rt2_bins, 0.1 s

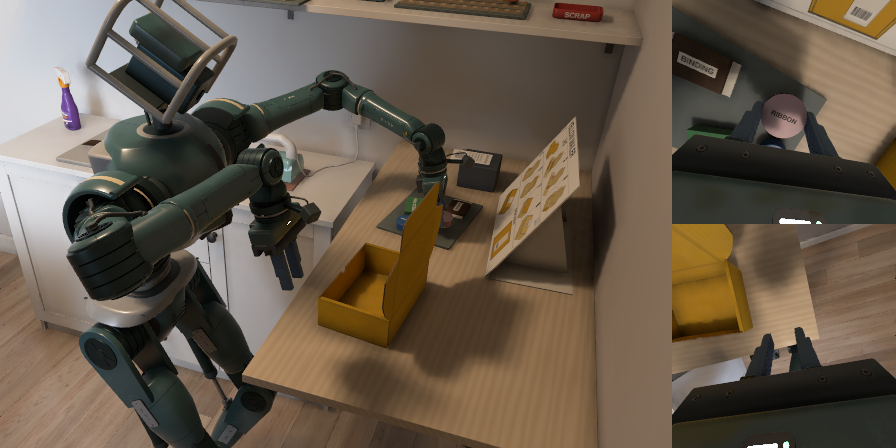R 366 -169 1097, 26 -2 -96, -8 -100 0, 30. L 555 372 969, 25 2 -97, 7 -100 0, 56. Base. Camera 692 -993 1726, -25 83 -51, 95 30 3

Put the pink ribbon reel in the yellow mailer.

0 128 128 128 128 128 128 184 126 117 140 128 128 126 135 128 128 128
